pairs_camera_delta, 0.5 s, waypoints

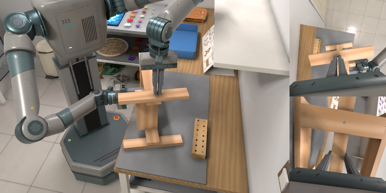R 24 -10 1226, 99 -8 7, -2 -75 -66, 50. L 50 -23 978, 1 75 66, -99 8 -8, 6. Base. Camera 1818, -1 -71 -71

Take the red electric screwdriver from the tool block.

R: position x=+0 y=+1 z=+0 rotation rx=+0.1 ry=-0.1 rz=+0.1 grip=-10 | L: position x=+1 y=-4 z=-3 rotation rx=+0.2 ry=-0.1 rz=+0.1 grip=+56 | base forward=+0 left=+0 turn_left=+0.0
